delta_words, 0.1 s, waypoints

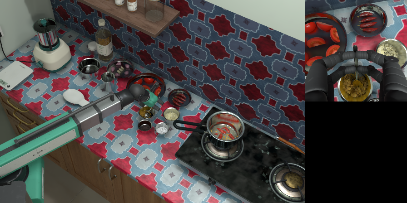R 18 1618 1310, 37 83 41, 72 2 -70, 0, tips 18 -9 129, 18 6 129, -18 9 130, -18 -8 131. Camera 2481, 0 78 63, 100 0 0

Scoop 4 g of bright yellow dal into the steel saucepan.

R right 4 away 4 tipaway 1 tipright 1 open 1t500500500i500499500m500496498r500505497
